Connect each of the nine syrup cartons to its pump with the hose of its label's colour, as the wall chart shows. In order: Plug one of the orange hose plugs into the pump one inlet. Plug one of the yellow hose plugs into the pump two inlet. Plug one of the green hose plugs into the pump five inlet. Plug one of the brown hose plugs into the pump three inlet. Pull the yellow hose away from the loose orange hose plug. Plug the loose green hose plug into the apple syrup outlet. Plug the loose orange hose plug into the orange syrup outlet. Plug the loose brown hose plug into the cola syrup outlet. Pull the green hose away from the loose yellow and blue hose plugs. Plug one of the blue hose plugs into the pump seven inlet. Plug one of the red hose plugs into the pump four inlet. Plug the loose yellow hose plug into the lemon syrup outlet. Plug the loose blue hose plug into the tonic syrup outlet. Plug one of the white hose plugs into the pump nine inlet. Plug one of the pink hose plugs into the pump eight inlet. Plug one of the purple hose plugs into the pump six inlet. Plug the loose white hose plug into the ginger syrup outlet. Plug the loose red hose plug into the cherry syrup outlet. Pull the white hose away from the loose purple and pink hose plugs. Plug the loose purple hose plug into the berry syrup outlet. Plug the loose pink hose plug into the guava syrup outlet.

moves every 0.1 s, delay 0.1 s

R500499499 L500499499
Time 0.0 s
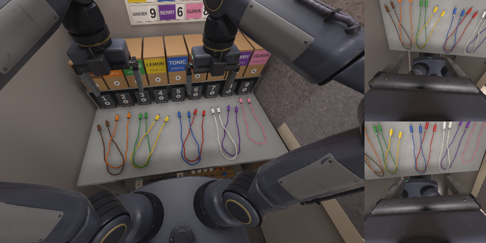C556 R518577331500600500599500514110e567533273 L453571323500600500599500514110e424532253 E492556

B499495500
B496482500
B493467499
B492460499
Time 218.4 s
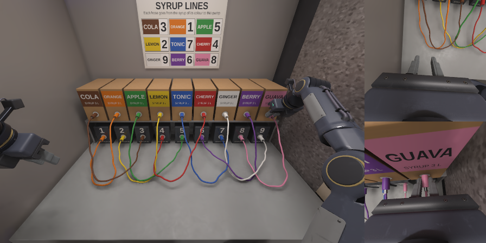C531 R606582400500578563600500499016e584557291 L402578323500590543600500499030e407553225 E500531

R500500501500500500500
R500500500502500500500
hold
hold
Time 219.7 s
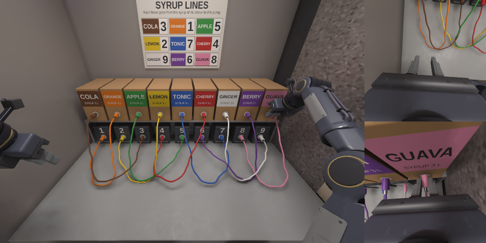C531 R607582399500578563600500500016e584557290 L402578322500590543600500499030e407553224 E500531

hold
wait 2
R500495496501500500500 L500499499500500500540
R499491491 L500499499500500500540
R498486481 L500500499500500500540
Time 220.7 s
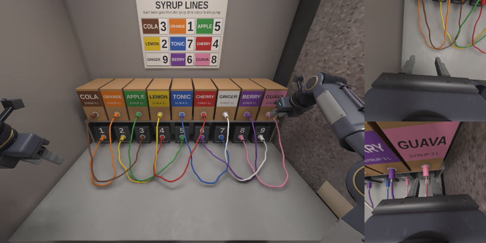C531 R605577388500578563600500499029e583551278 L402578322500591542600500499060e407553224 E500531

R492501446494500500500 L500499500500500500540
R491502447494500500500
R491502447494500500500 L500500499
R491502445494500500500
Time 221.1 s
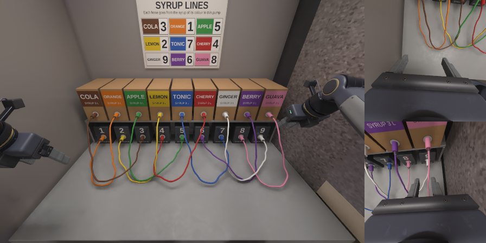C531 R602577369501582558600500499029e580544259 L402578323500591542600500499090e407553225 E500531

R492502445494499500540
R492502446494499500540
R491502446494500501540
R492502449494500501540
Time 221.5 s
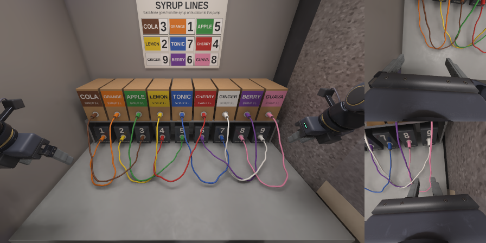C531 R598578346501586552600499500029e575543240 L402578323500591542600500499110e407553225 E500531

R493502454495500500540
R495502467496500500540
R496501477497500500536
R498500489
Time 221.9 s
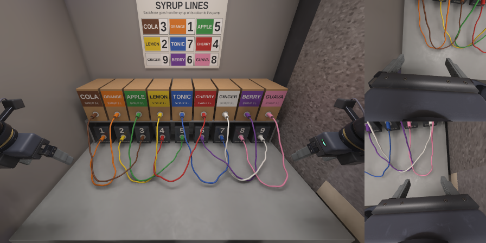C531 R595579325501589545600500500088e570544226 L402578323500591542600500499110e407553225 E500531

hold
hold
hold
hold
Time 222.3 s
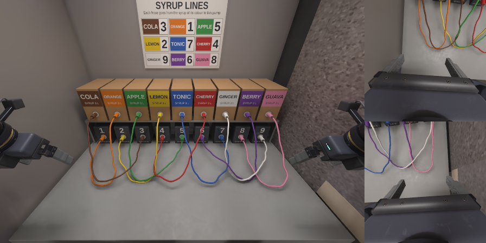C531 R594579322500590544600500500110e569544224 L402578323500591542600500499110e407553225 E500531

hold
hold
R501500500 L499500500
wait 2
R500500500
